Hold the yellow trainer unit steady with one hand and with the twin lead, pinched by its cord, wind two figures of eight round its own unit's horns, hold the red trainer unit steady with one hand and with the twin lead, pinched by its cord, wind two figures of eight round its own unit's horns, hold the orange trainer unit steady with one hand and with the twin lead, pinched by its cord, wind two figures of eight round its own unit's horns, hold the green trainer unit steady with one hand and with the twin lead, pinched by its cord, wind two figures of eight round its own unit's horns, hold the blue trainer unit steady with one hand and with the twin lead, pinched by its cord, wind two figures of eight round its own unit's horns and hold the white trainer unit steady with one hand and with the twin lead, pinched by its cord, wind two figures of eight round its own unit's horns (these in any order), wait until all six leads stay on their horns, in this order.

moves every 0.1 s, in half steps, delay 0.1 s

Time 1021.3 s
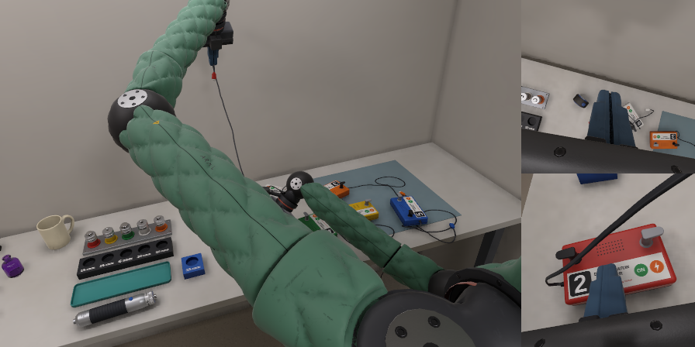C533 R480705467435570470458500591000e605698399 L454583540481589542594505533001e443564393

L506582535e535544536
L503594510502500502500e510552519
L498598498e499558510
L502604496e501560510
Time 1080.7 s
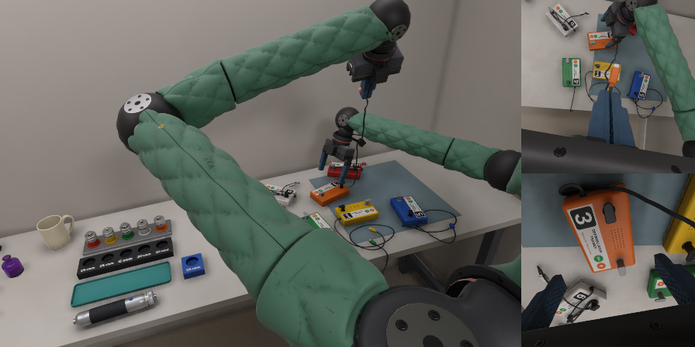C533 R547691530471594483551500414102e655643451 L557589466498588547598493517001e445567395

hold
hold
R500496498
R502514498
R504546498500500502500
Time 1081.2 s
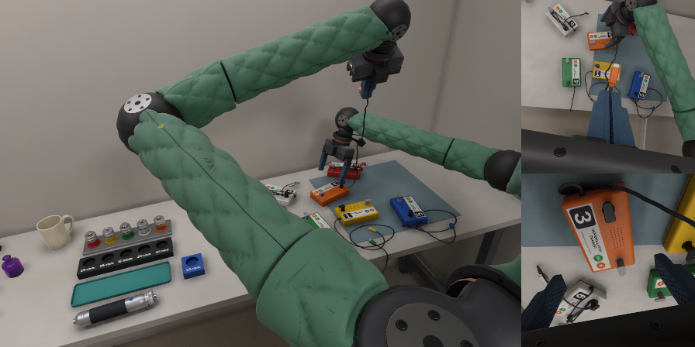C533 R547691530471594483551500414102e655644451 L557589466498588547598493517001e445567395

R506570499
R504568498
R502558498
R500540498
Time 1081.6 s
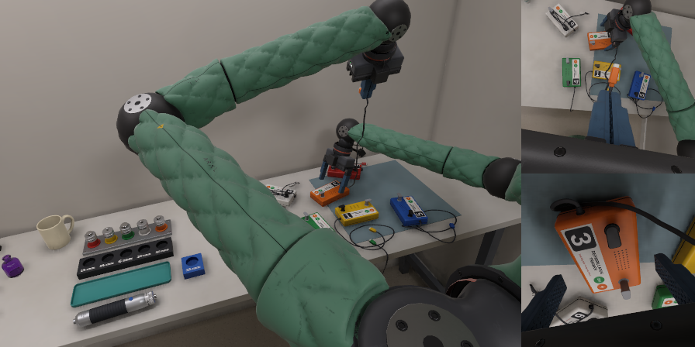C533 R547703530470594482551500414102e653649449 L557589466498588547598493517001e445567395

R500526498
hold
hold
R500496498500500500466
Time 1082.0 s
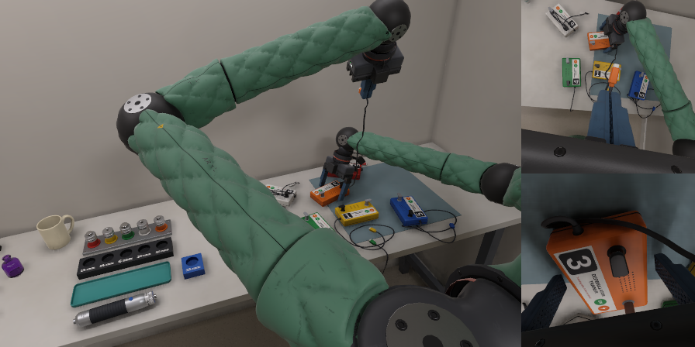C533 R547710530470594482551500414102e652651447 L557589466498588547598493517001e445567395

hold
hold
hold
hold
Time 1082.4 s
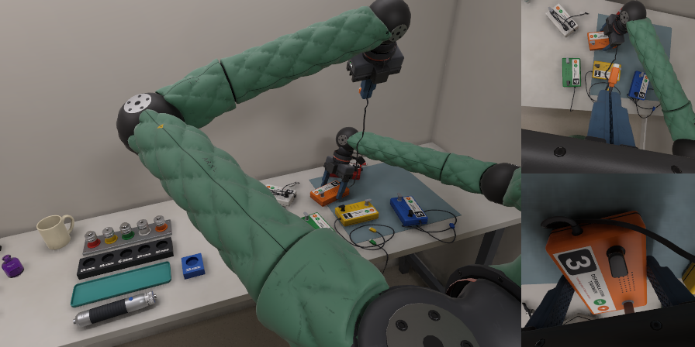C533 R547710530470594482551500414080e652651447 L557589466498588547598493517001e445567395

hold
R500462498e483482510 L500472496
R500428496e492470515 L500446496
R497400494500504500500e494462517 L497424492
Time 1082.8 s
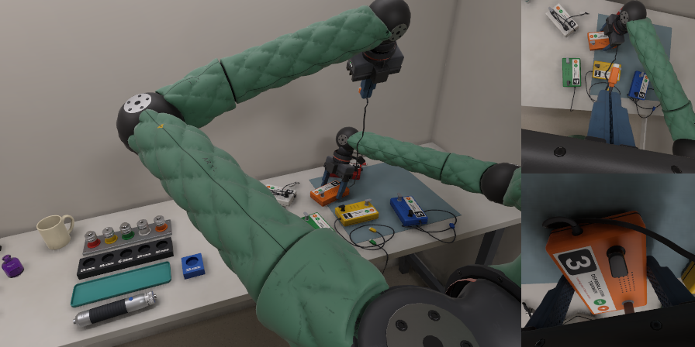C533 R547708530470594482551500414079e653650448 L557588466498589547598493517001e445566395

R489400485500510498500 L487420487
R471428469501520494500 L464436476500498500500
R453470453501530492500 L441460468500496502500
R443494446499536492500 L427472464500494502500
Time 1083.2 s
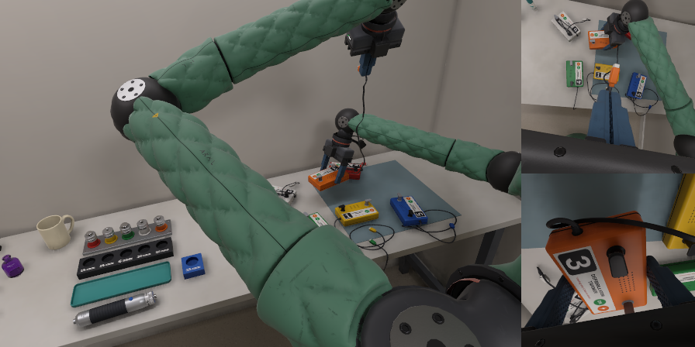C533 R545690527471595485544499410079e656644450 L554573464498588547598493517001e444559391

R441496446501538494500 L425474464500494502500e455498453
R445498446501536494500 L431474463498496502500e457500453
R445496444501538494500 L432472461498496504500
R449494447500538496500 L436472461500496504500
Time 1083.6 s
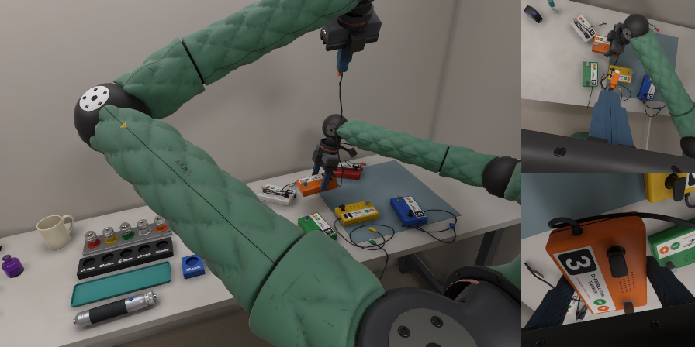C533 R534690518473596492521498402079e653648449 L540569458495589546598495520000e434558381

R445494446502538496500 L434472461500496504500
R445496446502538496500 L433474463498496502500
R445496444502538498500e452512493 L431472463498494502500
R447498446502538498500e455512491 L435474463500494502500
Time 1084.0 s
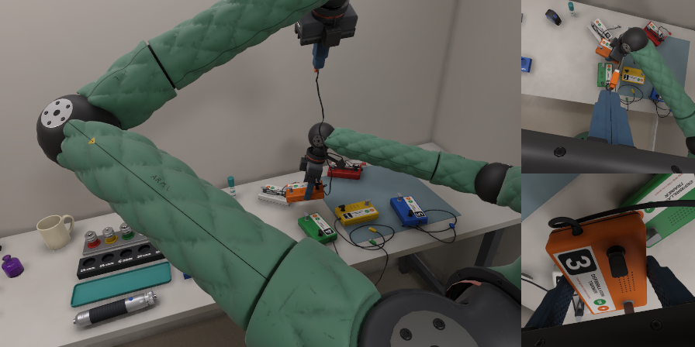C533 R521690505476597501490499401079e647651448 L523563450492589545597497524000e424558370

R447496446502538500500e449514489 L435474463500496504500e466488436
R447496446502536500500 L437474463500496504500e467474428
R447494444504538500500 L436468461500496504500e469484432
R445496444504540502500 L434472461500494502500e471506445
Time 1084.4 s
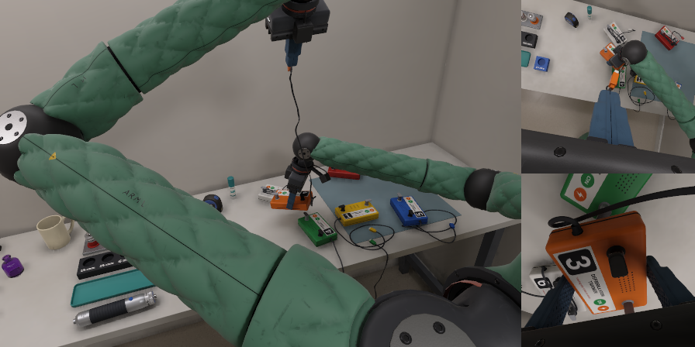C533 R509690494478597509463500407079e639654446 L509558443489589545596499527000e417554356

R445498448504538502500 L433474463498494502500e473514451
R445498448504536502500 L435474465498496502500e475514451
R445498446504538504500 L433472465500496504500
R445496446503538506500 L435472463500496504500
